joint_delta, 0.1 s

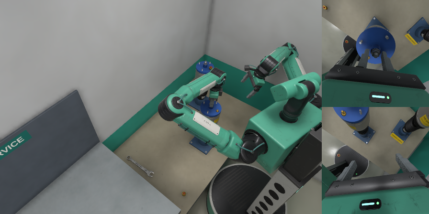R joints 97 36 -58 138 -77 100 42, 363 -92 1099, 26 23 -94, 87 -49 12, 110. L joints 129 35 -109 123 -60 79 124, 424 115 1051, -1 2 -100, 71 -71 -2, 34. Torso joints 557. Base. Camera -193 844 2091, 56 -34 -76, -55 -83 -4

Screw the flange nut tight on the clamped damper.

L505501496503499494535500 B500500500
